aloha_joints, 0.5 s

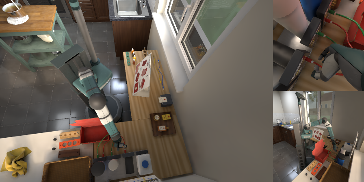R joints 22 61 96 6 127, 612 -201 825, 72 23 -66, -49 -49 -72, 12, tips 17 28 107, 17 67 108, 7 43 72. Torso joints 736. Base. Camera 661 -208 2037, -23 38 -89, 78 63 6
[0.380, 1.063, 1.679, 0.099, 2.211, 0.13, 0.017, 0.028, 0.107, 0.017, 0.067, 0.108, 0.007, 0.043, 0.072, 0.736, 0.000, 0.000, 0.000]

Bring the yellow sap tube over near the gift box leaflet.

[0.281, 0.759, 1.968, 0.046, 2.055, 0.14, 0.017, 0.027, 0.106, 0.017, 0.067, 0.108, 0.007, 0.043, 0.074, 0.736, 0.000, 0.000, 0.000]
